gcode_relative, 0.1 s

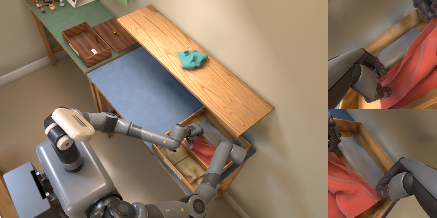R 748 -144 926, -3 4 -100, 86 52 0, 0, tips 16 43 124, 24 50 124, 6 50 126, -13 47 121. L 675 31 885, 14 -3 -99, -98 -12 -13, 30, tips 17 -24 124, 26 -70 125, 6 -71 124, -15 -71 121. Base. Camera 42 -456 2259, 36 44 -82, 82 -57 5

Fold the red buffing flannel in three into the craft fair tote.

T2 G91 G1 X-0.4 Y-0.2 Z-3.3
